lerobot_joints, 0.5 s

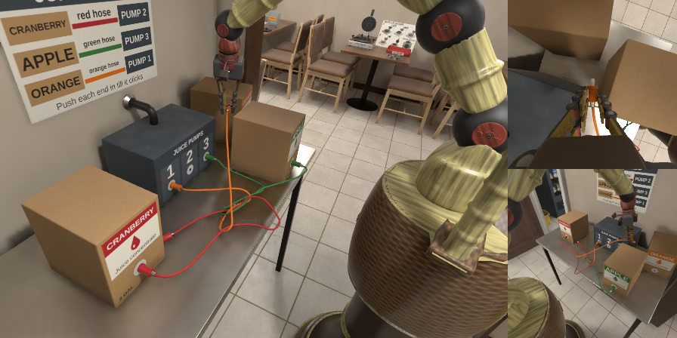R joints -9 41 2 86 -14 46 70, 739 66 237, 12 -16 -98, -78 -62 1, 19. Torso joints 358. Base. Camera 36 769 686, 51 -64 -58, -74 -67 9
{"j1.pos": -9.1, "j2.pos": 41.0, "j3.pos": 2.2, "j4.pos": 86.0, "j5.pos": -14.1, "j6.pos": 45.9, "j7.pos": 69.9, "grip.pos": 14, "t1.pos": 357.7, "forward.pos": 0.0, "left.pos": 0.0, "turn_left.pos": 0.0}

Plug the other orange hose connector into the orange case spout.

{"j1.pos": -4.5, "j2.pos": 42.4, "j3.pos": 1.2, "j4.pos": 81.9, "j5.pos": -14.5, "j6.pos": 50.4, "j7.pos": 74.1, "grip.pos": 0, "t1.pos": 357.7, "forward.pos": 0.1, "left.pos": 0.0, "turn_left.pos": 0.0}
